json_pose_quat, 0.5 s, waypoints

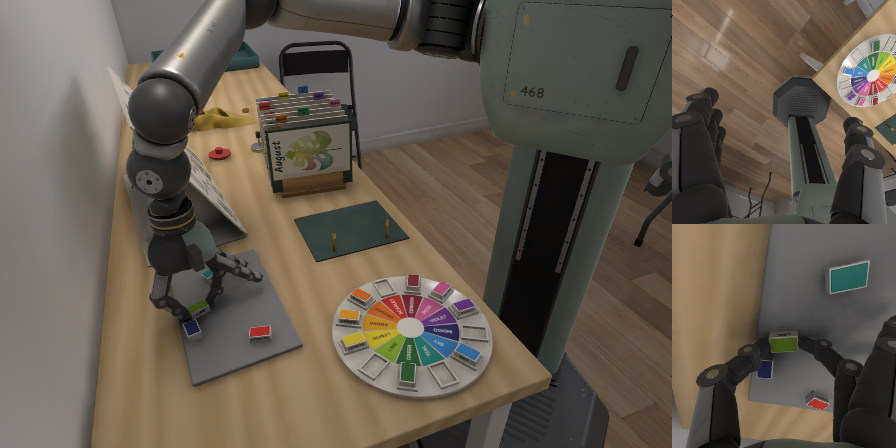R 594 -396 29, 1 0 -100, -97 25 -1, 29, tips 0 -24 145, 23 100 131, 0 22 147, -23 100 131. L 443 199 319, 0 0 -100, 0 -100 0, 126, tips 0 76 145, 23 -74 147, 0 -74 147, -23 -74 147. Base. Camera 886 87 515, -68 -48 -56, -56 83 -3
{"right": {"position": [0.594, -0.396, 0.029], "rotation": [0.003, -0.613, 0.790, -0.003], "gripper": 0.029, "thumb": [0.000, -0.024, 0.145], "index": [0.023, 0.100, 0.131], "middle": [0.000, 0.022, 0.147], "ring": [-0.023, 0.100, 0.131]}, "left": {"position": [0.443, 0.199, 0.319], "rotation": [0.000, -1.000, 0.000, 0.001], "gripper": 0.126, "thumb": [0.000, 0.076, 0.145], "index": [0.023, -0.074, 0.147], "middle": [0.000, -0.074, 0.147], "ring": [-0.023, -0.074, 0.147]}, "base": [0.000, 0.000, 0.000]}

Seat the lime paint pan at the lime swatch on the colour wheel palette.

{"right": {"position": [0.594, -0.396, 0.037], "gripper": 0.012, "thumb": [0.000, -0.017, 0.143], "index": [0.023, 0.093, 0.137], "middle": [0.000, 0.011, 0.143], "ring": [-0.023, 0.092, 0.137]}}
